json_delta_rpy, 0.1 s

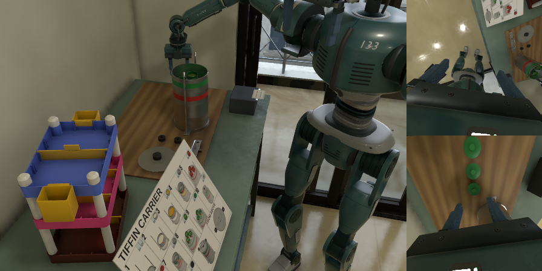R 185 -694 159, 3 4 -100, -74 67 1, 55. L 352 16 587, 0 0 -100, 0 -100 0, 110. Base. Camera 1080 488 916, -53 -61 -60, -75 66 -1

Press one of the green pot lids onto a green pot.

{"right": {"position": {"x": -10.5, "y": -9.0, "z": -22.0}, "rotation": {"roll": -0.8, "pitch": 0.7, "yaw": -3.0}}}
